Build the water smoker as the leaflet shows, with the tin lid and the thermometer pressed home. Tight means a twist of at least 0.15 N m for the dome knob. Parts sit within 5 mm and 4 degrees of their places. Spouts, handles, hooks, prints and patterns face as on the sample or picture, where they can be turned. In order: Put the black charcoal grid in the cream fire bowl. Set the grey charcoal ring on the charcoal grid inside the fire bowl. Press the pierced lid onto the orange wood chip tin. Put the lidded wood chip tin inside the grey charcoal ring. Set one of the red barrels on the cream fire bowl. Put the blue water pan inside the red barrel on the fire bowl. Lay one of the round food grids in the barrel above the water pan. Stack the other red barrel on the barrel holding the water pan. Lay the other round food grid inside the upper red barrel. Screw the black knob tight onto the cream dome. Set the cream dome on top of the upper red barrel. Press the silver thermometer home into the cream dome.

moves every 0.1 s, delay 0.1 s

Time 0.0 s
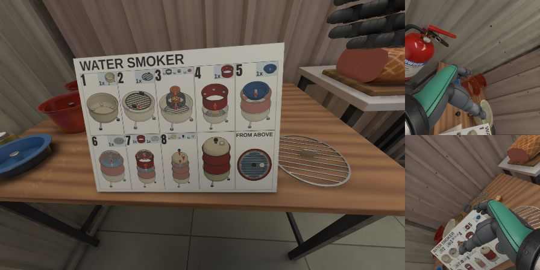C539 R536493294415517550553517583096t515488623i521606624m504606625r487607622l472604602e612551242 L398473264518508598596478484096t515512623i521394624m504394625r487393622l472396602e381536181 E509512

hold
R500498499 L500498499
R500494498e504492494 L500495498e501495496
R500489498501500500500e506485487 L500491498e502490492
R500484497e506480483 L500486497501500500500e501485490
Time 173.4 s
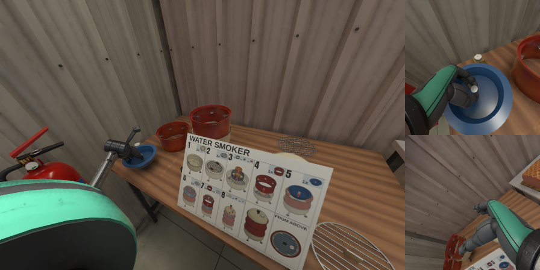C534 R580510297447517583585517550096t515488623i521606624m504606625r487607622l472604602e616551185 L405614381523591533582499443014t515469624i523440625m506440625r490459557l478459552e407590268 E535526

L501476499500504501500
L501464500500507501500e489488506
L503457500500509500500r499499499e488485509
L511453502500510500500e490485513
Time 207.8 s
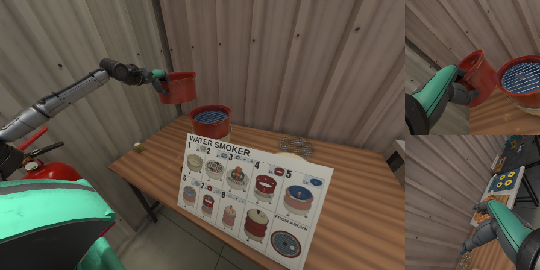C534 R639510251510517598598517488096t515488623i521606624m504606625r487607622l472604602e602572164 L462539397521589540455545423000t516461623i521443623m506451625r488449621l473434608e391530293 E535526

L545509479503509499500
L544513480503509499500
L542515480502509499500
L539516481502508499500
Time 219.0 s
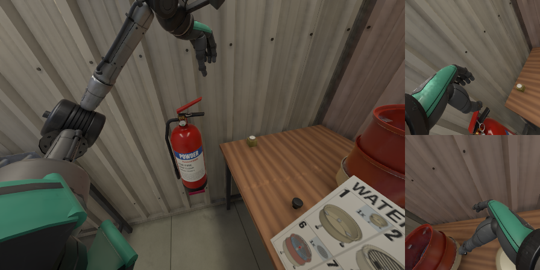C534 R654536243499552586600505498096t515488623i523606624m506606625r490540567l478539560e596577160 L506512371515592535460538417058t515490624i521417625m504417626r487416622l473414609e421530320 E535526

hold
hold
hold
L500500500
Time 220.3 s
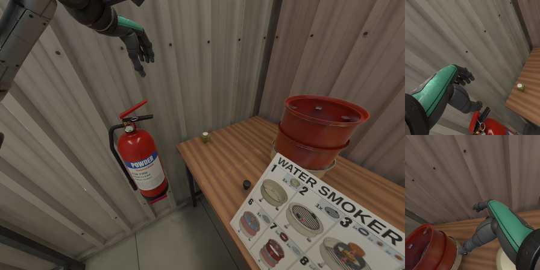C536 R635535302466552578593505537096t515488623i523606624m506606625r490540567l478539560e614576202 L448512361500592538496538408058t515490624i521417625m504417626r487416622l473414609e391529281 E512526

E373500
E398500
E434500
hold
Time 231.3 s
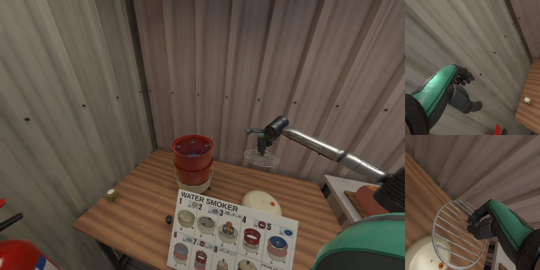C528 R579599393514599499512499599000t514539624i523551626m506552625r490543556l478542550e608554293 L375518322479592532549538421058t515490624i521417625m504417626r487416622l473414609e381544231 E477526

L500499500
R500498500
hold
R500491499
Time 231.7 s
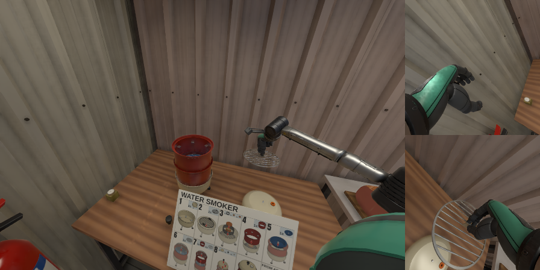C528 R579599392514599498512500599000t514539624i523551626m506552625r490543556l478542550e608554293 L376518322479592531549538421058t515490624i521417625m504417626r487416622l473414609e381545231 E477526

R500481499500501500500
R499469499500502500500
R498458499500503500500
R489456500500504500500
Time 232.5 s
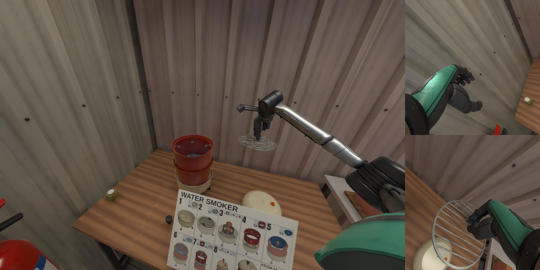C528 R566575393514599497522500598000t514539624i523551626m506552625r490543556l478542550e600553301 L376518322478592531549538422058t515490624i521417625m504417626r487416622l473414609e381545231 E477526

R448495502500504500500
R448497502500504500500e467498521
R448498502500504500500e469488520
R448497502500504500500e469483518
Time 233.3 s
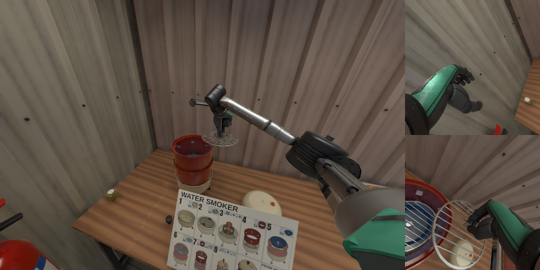C528 R519572395513599496535499594000t514539624i523551626m506552625r490543556l478542550e567544320 L376518322478592531549538421058t515490624i521417625m504417626r487416622l473414609e381544231 E477526

R448499502500504501500e454484507
R450501501501504500500e452487504
R452503501501504500500e450491500
R464508501500503501500
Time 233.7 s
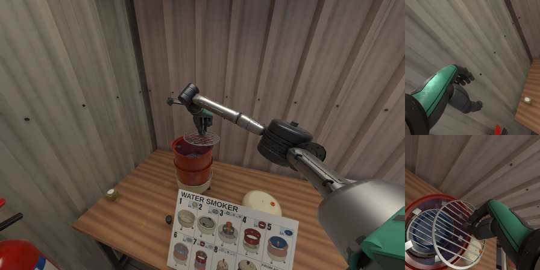C528 R499572396513599496540499592000t514539624i523551626m506552625r490543556l478542550e551540321 L376518322478592531549538422058t515490624i521417625m504417626r487416622l473414609e381544231 E477526

R481512500500502501500
R494512500
R499508500501501500500
hold
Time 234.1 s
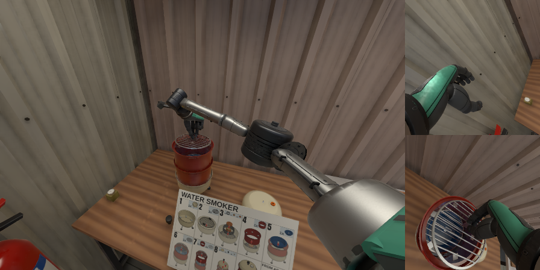C528 R491577396512599495543499590000t514539624i523551626m506552625r490543556l478542550e540540321 L376518322479592531549538421058t515490624i521417625m504417626r487416622l473414609e381544231 E477526

R500500500
hold
hold
hold
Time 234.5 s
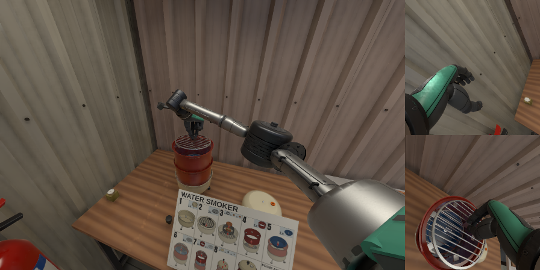C528 R491578396512599496543499590000t514539624i523551626m506552625r490543556l478542550e540540321 L376518322479592532549538421058t515490624i521417625m504417626r487416622l473414609e381544231 E477526

R500502500502500499500
R499506500505500498500
R499509500505500497500e504500500
R499510499505500497500e503499501
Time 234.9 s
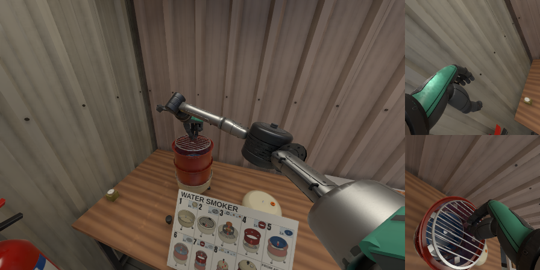C528 R491580396514599500543494590000t514539624i523551626m506552625r490543556l478542550e540541321 L376518322479592531549538421058t515490624i521417625m504417626r487416622l473414609e381544231 E477526

R499513500504500498500
R499518500
R500520500501500500500
R500518500
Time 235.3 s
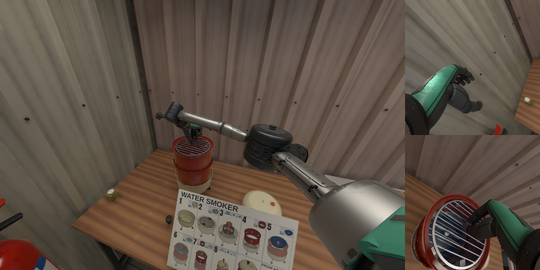C528 R491586397516599505542489590000t514539624i523551626m506552625r490543556l478542550e541542321 L376518322479592531549538422058t515490624i521417625m504417626r487416622l473414609e381544231 E477526

R500513500
R500509499
hold
R501500500
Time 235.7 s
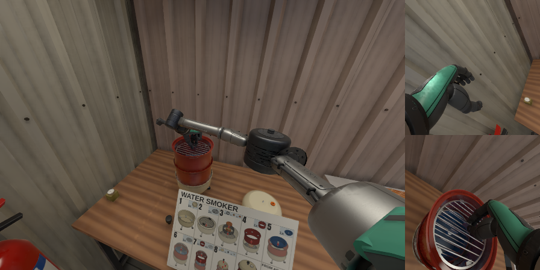C528 R491592396516599505542488590000t514539624i523551626m506552625r490543556l478542550e541545320 L376518322479592531549538421058t515490624i521417625m504417626r487416622l473414609e381544231 E477526

hold
hold
Rt501514495i499492497m500493496
Rt500505499i500497499m500498499
Rt500499500i500501500m500501500
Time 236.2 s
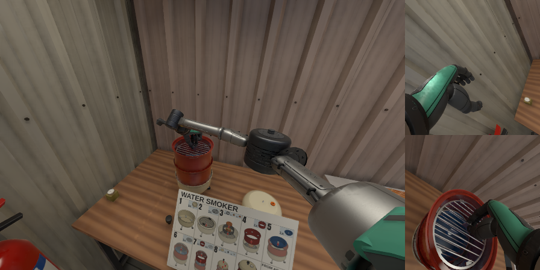C528 R491592397516599505542488590000t514539624i523551626m506552625r490543556l478542550e542545320 L376518322479592531549538421058t515490624i521417625m504417626r487416622l473414609e381544231 E477526

Rt500499500
Rt500499500i500502500m500502500
Rt500498500i500503500m500502500
Rt500495500i499507500m500506500r500499501l500499501
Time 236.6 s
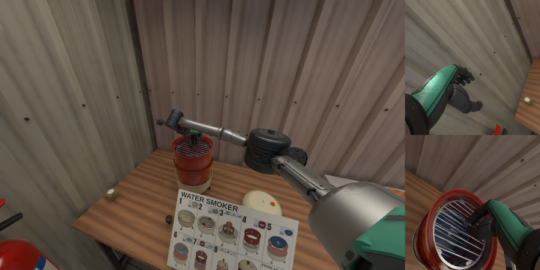C528 R491592397516599505542488590002t514537624i523553626m506554625r490543556l478542550e542545320 L376518322479592531549538421058t515490624i521417625m504417626r487416622l473414609e381544231 E477526

Rt501494500i500508500m500506500r500499502l501497503
Rt501497500m500505500r500499505l500499504
Rr500499504l500499503
Rr500499507l501500506
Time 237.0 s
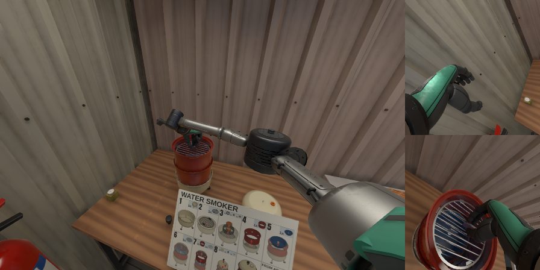C528 R491592397516599505542488590014t515532624i523561626m506561625r490541559l478540554e542545320 L376518322479592532549538421058t515490624i521417625m504417626r487416622l473414609e381544231 E477526

Ri501500500
Rr500499505
Rr500500502
hold
R500499500
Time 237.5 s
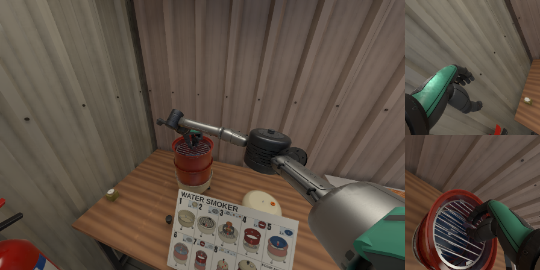C528 R491592397516599505542488590014t515532624i524562626m506561625r490540566l479540559e542545320 L376518322479592532549538421058t515490624i521417625m504417626r487416622l473414609e381544231 E477526

R500494500
R500489500
R500487499
R500486498
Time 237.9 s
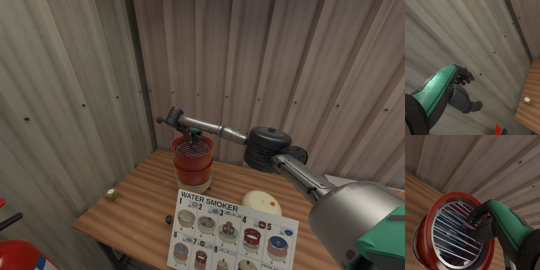C528 R491589397516599505542488590014t515532624i524562626m506561625r490540566l479540559e542544321 L376518322479592531549538421058t515490624i521417625m504417626r487416622l473414609e381544231 E477526

R498481496500499500500
R493477491501497501500t500498500i500503500m500503500
R485479480502494503500t500492500i500508500m500509500
R478483470503491505500t500487500i500513500m500513500
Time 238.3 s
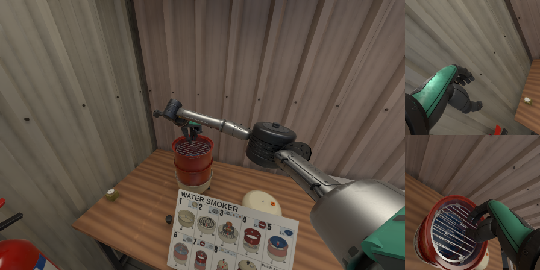C528 R489581394515599507540488591017t515531624i524563626m506563625r490540566l479540559e543541321 L376518322479592531549538421058t515490624i521417625m504417626r487416622l473414609e381544231 E477526

R474487464503489506500
R471491462503488507500
R470495461503488507500e507507500
R471499461503488506500e502508500
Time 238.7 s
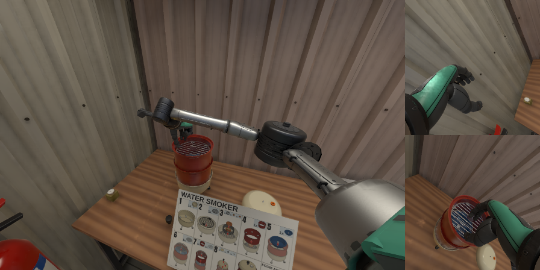C528 R476576379504599513525486596040t515519624i524575626m506574625r490540566l479540559e548540321 L376518322479592532549538421058t515490624i521417625m504417626r487416622l473414609e381544231 E477526

R472506463502490506500e500511499
R472513464500493505500e494509499
R474524468499497503500e489503499
R479533473498501502500e485504499
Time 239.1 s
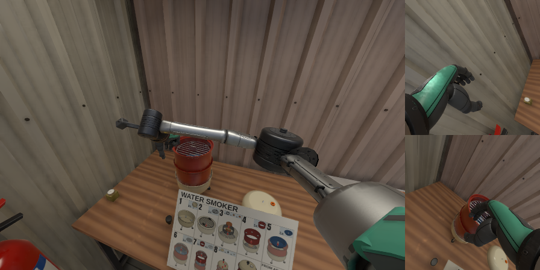C528 R463580362494599515514486598041t515519624i524575626m506575625r490540566l479540559e548544321 L376518322479592531549538421058t515490624i521417625m504417626r487416622l473414609e381544231 E477526

R484539480496505500500
R489545486494508498500e479510496
R493547492494510498500e478510495
R496547495494511497500
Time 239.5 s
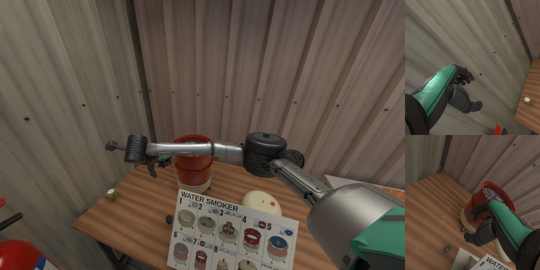C528 R457598354496599510522491597041t515519624i524575626m506575625r490540566l479540559e540548320 L376518322479592532549538421058t515490624i521417625m504417626r487416622l473414609e381545231 E477526

R497549495493512496500
R496548495494512497500
R497549495494512497500
R498549495494512497500
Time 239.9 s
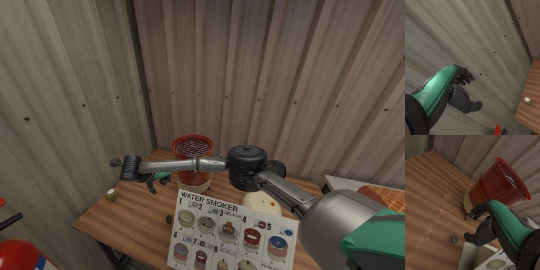C528 R456619352502600501539499592041t515519624i524575626m506575625r490540566l479540559e530555316 L376518322478592531549538422058t515490624i521417625m504417626r487416622l473414609e381544231 E477526

R499549494495511497500
R501548494497511498500
R507544493500510500500
R511539492503508502500
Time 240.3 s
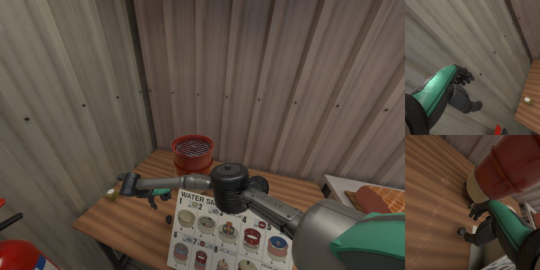C528 R456640349505600494554503584041t515519624i524575626m506575625r490540566l479540559e520564309 L376518322478592531549538422058t515490624i521417625m504417626r487416622l473414609e381544231 E477526

R513528493505505503500
R512517494505503503500e514513500
R509509496
R504504498502500501500
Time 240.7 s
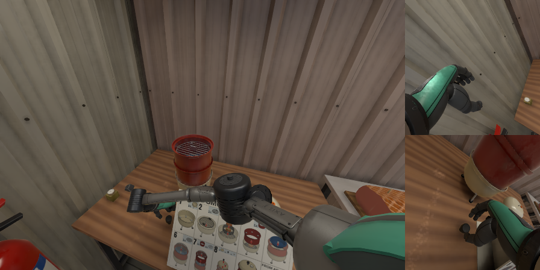C528 R461651346501600499559500580041t515519624i524575626m506575625r490540566l479540559e522571307 L376518322479592532549538421058t515490624i521417625m504417626r487416622l473414609e381544231 E477526

hold
R500500500
hold
hold
R503508498
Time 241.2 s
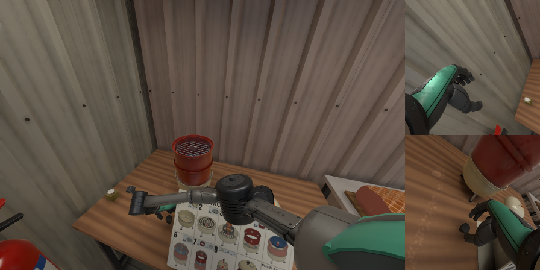C528 R462652346500600501559499581041t515519624i524575626m506575625r490540566l479540559e524572307 L376518322479592532549538421058t515490624i521417625m504417626r487416622l473414609e381545231 E477526

R505516498
R504520498
R502518499
R501514500
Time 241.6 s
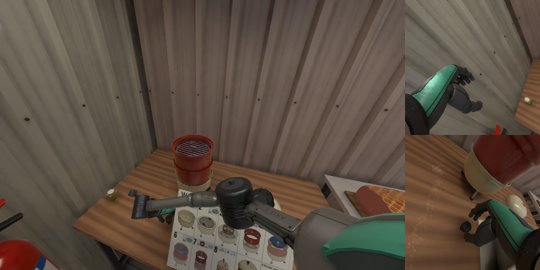C528 R463657345500600501559499581041t515519624i524575626m506575625r490540566l479540559e523574305 L376518322479592531549538421058t515490624i521417625m504417626r487416622l473414609e381544231 E477526

R500509500
hold
R500501500
Rt500503500i500496500m500497500
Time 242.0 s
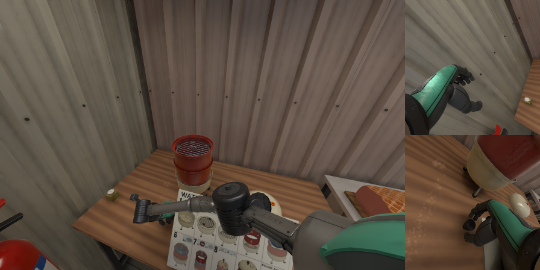C528 R463662345500600501559499581041t515519624i524575626m506575625r490540566l479540559e522576303 L376518322479592532549538422058t515490624i521417625m504417626r487416622l473414609e381544231 E477526

Rt500509500i500490500m500492500
Rt500507500i500493500m500494500
Rt501508499i499496499m500497499r500500499
Rt500501500i500497500m500498500r499500500
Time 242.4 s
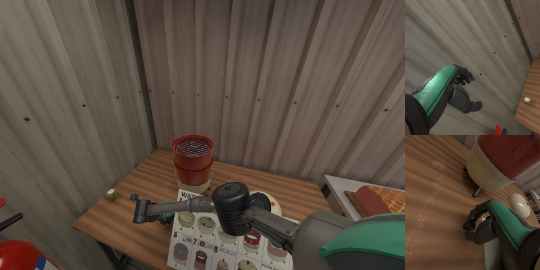C528 R463662345500600501559499581028t515525624i524567626m506568625r490540566l479540559e522576303 L376518322479592532549538421058t515490624i521417625m504417626r487416622l473414609e381544231 E477526

Rt500499500i500495500m500495500
Ri501500500m500496500r500500501
Rt500501500i500498500m500499500
Rt501514497i499494498m500497498r500500499l500500499
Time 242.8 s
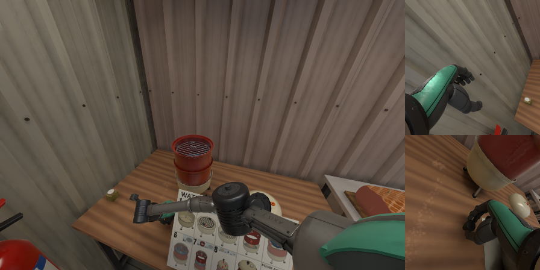C528 R463662345500600501559499581026t515524624i524565626m506565625r490540566l479540559e522576303 L376518322479592532549538421058t515490624i521417625m504417626r487416622l473414609e381544231 E477526

Rt502524493i498488496m500492496r500500497l500500497
Rt502521494i498489497
Rm500491497r500500497
Rr500500497l501501498
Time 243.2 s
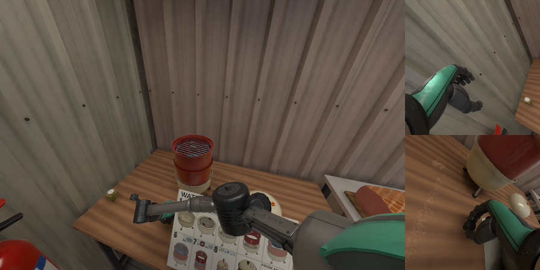C528 R463662345500600501559499581022t515528624i524564625m506566625r490540564l479540557e522576303 L376518322479592532549538421058t515490624i521417625m504417626r487416622l473414609e381544231 E477526

Rl501501498
Rr500500497l500501498
R500499500
R498496501r500501497l500500498
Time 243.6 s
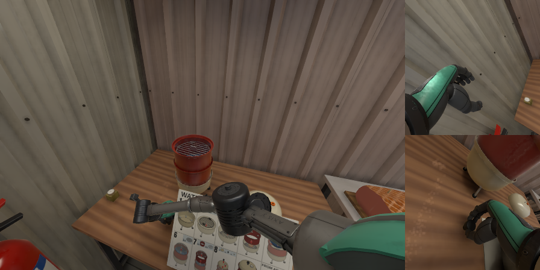C528 R463662345500600501559499581022t515527624i524564626m506565625r490540561l479541554e522576303 L376518322479592532549538422058t515490624i521417625m504417626r487416622l473414609e381544231 E477526

R494490502
R490481505499499500500r500501498l500501498
R487472508499497500500
R486462510499492499500r500501498
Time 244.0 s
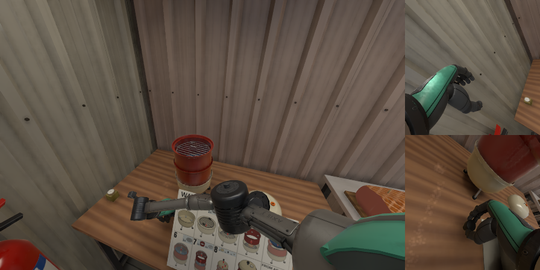C528 R461658347500600500559500581022t515527624i524564626m506565625r490541558l478541552e520574304 L376518322479592531549538421058t515490624i521417625m504417626r487416622l473414609e381544231 E477526

R489454512498488499500
R495449510498486499500
R501447505499485500500t503521494i498489497r499501499l500500499
R506447500500486500500t503522493i498488496m499490496e530479519
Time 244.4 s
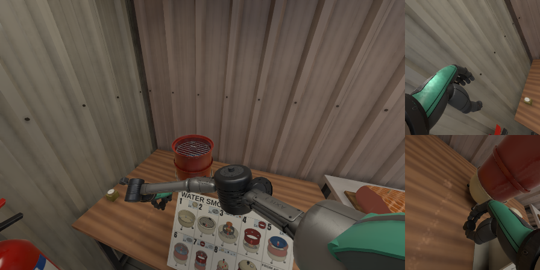C528 R456639351502600498546501589022t515527624i524564626m506565625r490542556l478542552e524565310 L376518322479592532549538421058t515490624i521417625m504417626r487416622l473414609e381545231 E477526

R509448497501487501500t503525492i498487496m499489496
R510448495501487501500t504527490i498485495m499488495r500501500
R512448493501487501500
R514450492501488501500
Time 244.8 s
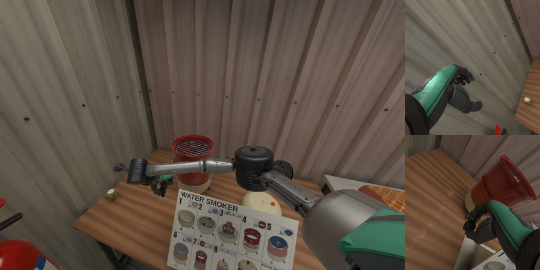C528 R459616350501600500526500596022t515528624i524564626m506565625r490543555l478542551e537555318 L376518322479592532549538421058t515490624i521417625m504417626r487416622l473414609e381544231 E477526

R517451492501488501500
R524455493501489501500t503525491i497486495
R533461495501491501500
R542475498500494502500t503523492i497487495m500490496
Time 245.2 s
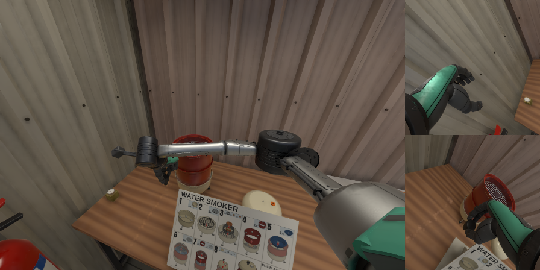C528 R467595347499600502509498600021t515528624i525564626m505565625r490543556l478542551e551545321 L376518322479592532549538421058t515490624i521417625m504417626r487416622l473414609e381544231 E477526

R549488501t503522493i498487496
R552501503499501501500
R552509504499503501500
R551515505499504502500
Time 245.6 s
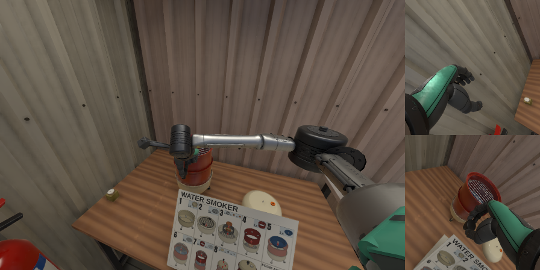C528 R489589347496600502505499600022t515528624i524564626m506565625r490543556l478542551e579543316 L376518322479592532549538421058t515490624i521417625m504417626r487416622l473414609e381544231 E477526

R550517505499505501500t502519494i498489496m500492497
R549517506499504501500t502516496i498491497m500493498
R549517506499503501500t502515496m500494498
R549518507499502500500t502516495
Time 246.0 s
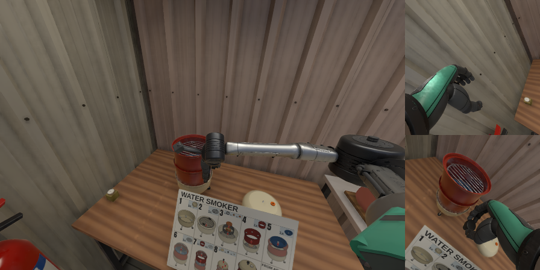C528 R508596349494600501510500600022t515528624i524564625m506565625r490543556l478542551e593544308 L376518322479592532549538421058t515490624i521417625m504417626r487416622l473414609e381544231 E477526

R549520507499501500500t502519494i498489497m500492497
R548521508500499500500t503523492i498488496m500490496
R547521508500498500500t502522493m500491496
R546522509500497499500t503524492i498486496m500489496
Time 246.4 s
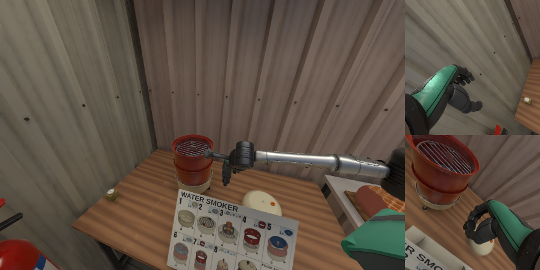C528 R530604352493600500511501599022t515528624i524564626m506565625r490543556l478542551e608543294 L376518322479592532549538421058t515490624i521417625m504417626r487416622l473414609e381544231 E477526

R546523510500495499500t503527490i498485495m500488495
R546524510500494499500
R545524511501493498500
R544525511501493498500t503525491i497486495
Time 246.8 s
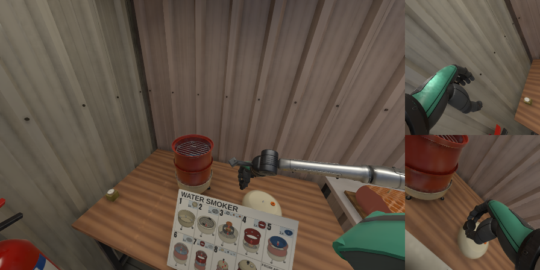C528 R550614356495600499504501600021t515528624i525564626m506565625r490543556l478542551e617540282 L376518322479592532549538421058t515490624i521417625m504417626r487416622l473414609e381544231 E477526

R544525510501493499500
R544526511501493499500t503523492i497487495m500489496
R542528511501493498500t503522493m500490497
R537531509501494499500i498488496m500490496
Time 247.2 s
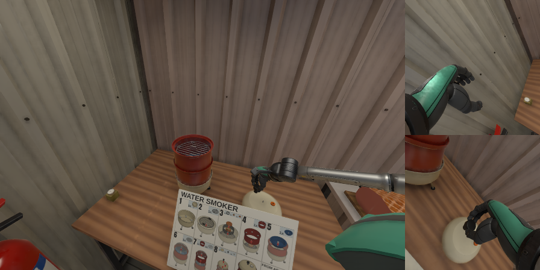C528 R569625360497600499493500600021t515528624i524564626m506565625r490543556l478542551e619538276 L376518322479592532549538422058t515490624i521417625m504417626r487416622l473414609e381544231 E477526

R529532507500495499500
R517529504
R505522502
R500513500501500500500
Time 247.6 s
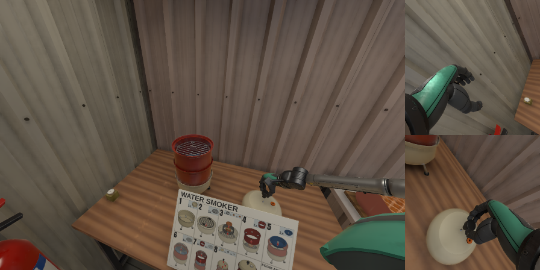C528 R582640363499600499485501599022t515528624i524564625m506565625r490543556l478542551e618541280 L376517322478592532549538421058t515490624i521417625m504417626r487416622l473414609e381544231 E477526

R500505500
R499501500
hold
hold
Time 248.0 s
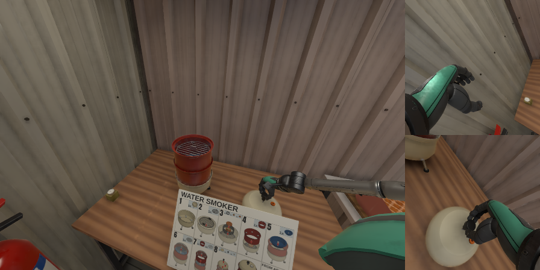C528 R582643363499600500485500599022t515528624i524564625m506565625r490543556l478542551e617542280 L376518322479592532549538422058t515490624i521417625m504417626r487416622l473414609e381544231 E477526

hold
R500500500
R500502499501500500500
R500504498
R500504498
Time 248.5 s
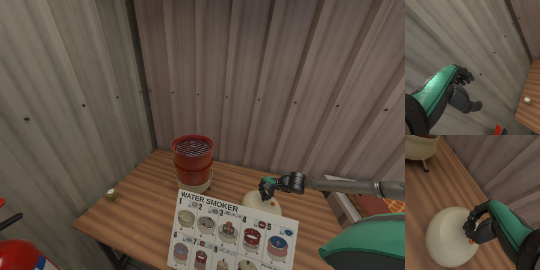C528 R582643363499600500485500599022t515528624i524564625m506565625r490543556l478542551e617542281 L376518322479592532549538421058t515490624i521417625m504417626r487416622l473414609e381544231 E477526

R501504498
R501504499
R500505500
R500505500501500499500
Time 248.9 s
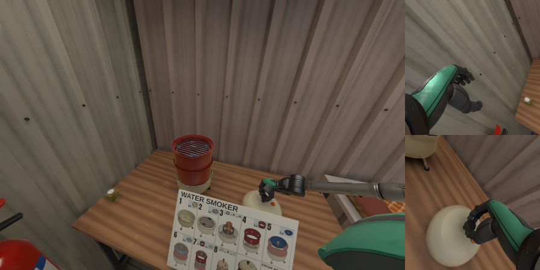C528 R582645362499600501485499599022t515528624i524564625m506565625r490543556l478542551e617542281 L376518322479592532549538421058t515490624i521417625m504417626r487416622l473414609e381544231 E477526

R500503500
R499501500500500500500
hold
hold
